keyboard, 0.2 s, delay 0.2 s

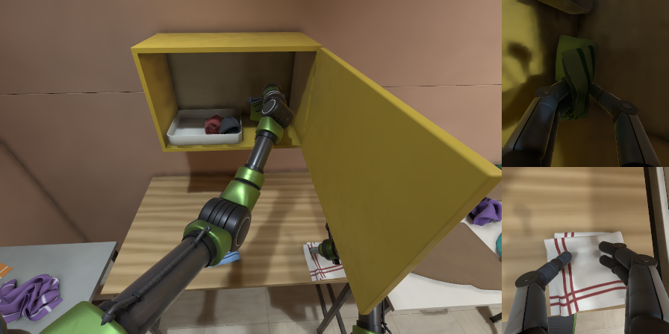R 275 752 438, 7 85 52, 99 -13 7, 40, tips 0 -29 146, 12 28 147, -12 28 147. L 66 343 814, -4 55 84, -2 -84 55, 0, tips 0 9 147, 12 -7 148, -12 -7 148. Base. Head 7 39. Camera 1575, 0 63 78, 100 0 0

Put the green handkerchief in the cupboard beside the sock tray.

L> f8 s6 k3
